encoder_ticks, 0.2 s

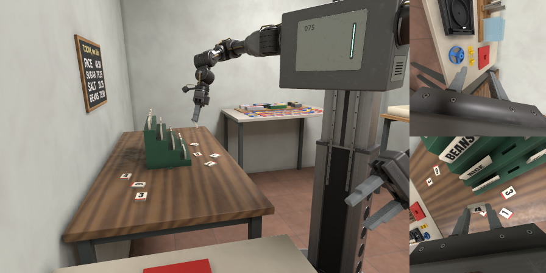R joints 88 109 -104 135 -55 -16 -26, 289 -513 203, 38 7 -92, -65 -69 -32, 35. L joints 44 66 -89 124 7 -34 -41, 491 265 150, 72 -39 -57, 34 -50 79, 47. Torso joints 840. Base. Camera 983 407 419, -61 -75 -25, -77 64 -4
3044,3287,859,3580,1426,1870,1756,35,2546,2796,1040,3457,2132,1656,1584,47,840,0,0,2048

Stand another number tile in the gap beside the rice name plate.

3049,3325,803,3497,1521,1818,1528,25,2548,2796,1041,3458,2130,1655,1587,47,839,0,0,2048
